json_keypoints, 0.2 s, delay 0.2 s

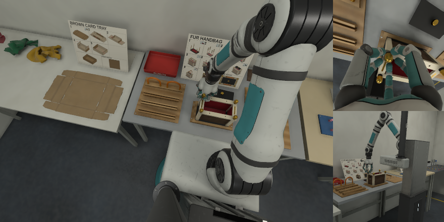R 478 91 152, 0 0 -100, -56 -83 0, 32, tips 0 -24 146, 22 -9 146, 15 19 146, -12 20 146, -22 -6 146. Base. Camera -1 202 938, 38 9 -92, 24 -97 0
{"arm": {"points": [477.7, 91.1, 272.1, 492.1, 112.4, 152.1, 462.9, 69.5, 152.2], "thumb": [0.0, -24.4, 146.1], "index": [22.3, -8.9, 145.6], "middle": [15.0, 18.7, 145.5], "ring": [-12.1, 20.1, 145.7], "little": [-22.5, -6.4, 145.8]}, "base": [0.0, 0.0, 0.000]}

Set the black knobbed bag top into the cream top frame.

{"arm": {"points": [478.4, 91.0, 278.1, 493.5, 113.3, 158.1, 462.9, 68.3, 158.2], "thumb": [0.0, -25.0, 147.1], "index": [23.7, -7.9, 146.7], "middle": [14.4, 20.6, 146.2], "ring": [-14.3, 21.1, 146.1], "little": [-24.4, -7.8, 146.8]}}
